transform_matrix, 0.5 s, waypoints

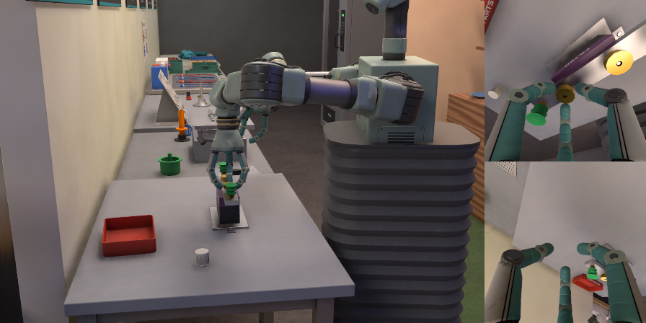R 459 -155 190, 40 6 -91, -31 95 -7, 43, tips 0 -30 147, 26 15 147, -26 15 147. L 477 143 122, -2 11 -99, 5 -99 -11, 37, tips 0 26 146, 23 -13 147, -23 -13 146. Base. Camera 311 1575 579, 9 -96 -27, -100 -9 -1
right matrix: -0.862 -0.306 0.404 0.459 -0.309 0.949 0.060 -0.155 -0.402 -0.073 -0.913 0.190; gripper: 0.043; thumb: 0.000 -0.030 0.147; index: 0.026 0.015 0.147; middle: -0.026 0.015 0.147
left matrix: 0.999 0.050 -0.015 0.477 0.051 -0.993 0.106 0.143 -0.010 -0.106 -0.994 0.122; gripper: 0.037; thumb: 0.000 0.026 0.146; index: 0.023 -0.013 0.147; middle: -0.023 -0.013 0.146
base: 0.000 0.000 0.000

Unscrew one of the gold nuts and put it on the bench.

right matrix: -0.862 -0.306 0.404 0.459 -0.309 0.949 0.060 -0.156 -0.402 -0.073 -0.913 0.190; thumb: 0.000 -0.030 0.146; index: 0.025 0.015 0.147; middle: -0.025 0.015 0.147
left matrix: 0.912 -0.410 -0.015 0.477 -0.407 -0.908 0.103 0.143 -0.056 -0.087 -0.995 0.120; gripper: 0.012; thumb: 0.000 0.018 0.146; index: 0.019 -0.011 0.146; middle: -0.021 -0.011 0.146
